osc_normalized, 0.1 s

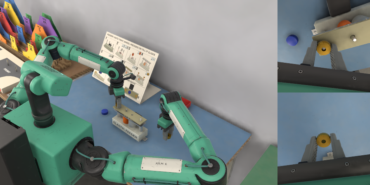R 442 -344 977, 0 0 -100, -99 17 0, 28. L 495 -14 982, 0 -1 -100, -62 -79 1, 29. Base. Camera -426 -755 1924, 67 44 -59, 55 -83 0

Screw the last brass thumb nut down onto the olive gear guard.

[0.000, 0.000, 0.000, 0.000, 0.000, 0.000, 1.00, -0.001, 0.000, 0.000, 0.006, -0.012, -0.255, 0.99, 0.000, 0.000, 0.000]
